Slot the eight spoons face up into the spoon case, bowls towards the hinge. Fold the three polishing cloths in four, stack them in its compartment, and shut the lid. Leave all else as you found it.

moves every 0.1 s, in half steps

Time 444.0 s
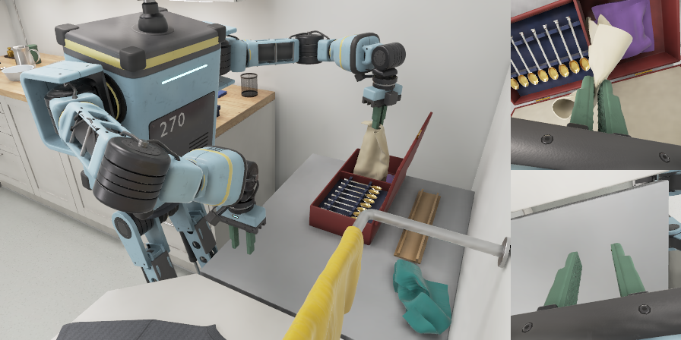C531 R488668434500600500414500551034e452578376 L592628525500600500587500549007e544581584

L500512500
L500512500
L500510500
L500508500
L500506500
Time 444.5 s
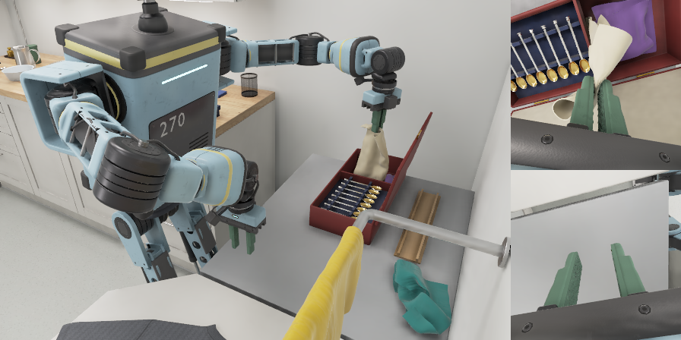C531 R488668434500600500414500551034e452578376 L592631525500600500587500549007e544582584

hold
hold
L500500500
hold
hold
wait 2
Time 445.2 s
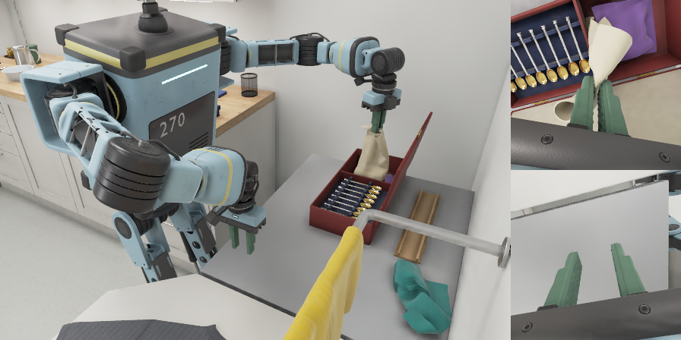C531 R488668434500600500414500551034e452578376 L592631525500600500587500549007e544582584

L501500502
L502500504
L504500507
L505498511500498500500
L509498513
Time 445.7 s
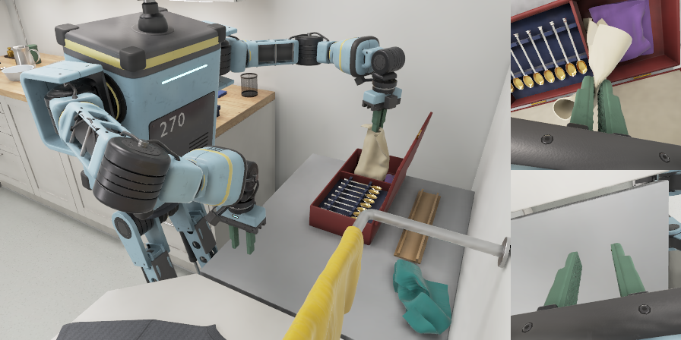C531 R488668434500600500414500551034e452578376 L593631527500600500587500549007e543582585

L510500515
L511500517500498500500e497492508
L511498517
L512498519500498500500
L512500519500496500500
